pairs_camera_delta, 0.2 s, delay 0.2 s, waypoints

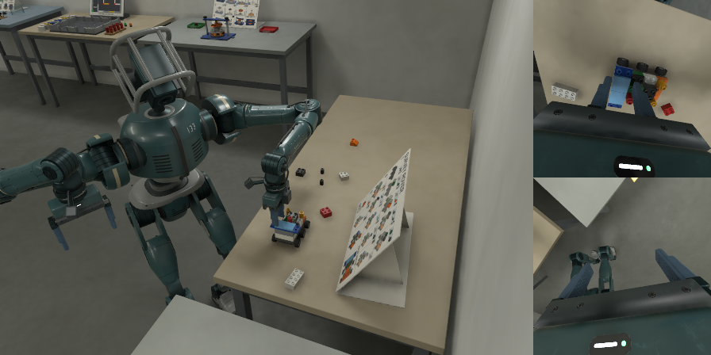R -445 141 1057, 7 81 58, -81 38 -44, 110. L 37 131 1360, 7 81 58, 40 -55 73, 37. Base. Camera 996, -7 -81 -58

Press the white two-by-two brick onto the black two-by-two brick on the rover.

R: position x=+0 y=+0 z=+0 | L: position x=+45 y=-50 z=+35 rotation rx=-0.4 ry=-5.4 rz=-3.4 grip=+10 | base forward=+0 left=+0 turn_left=+0.0
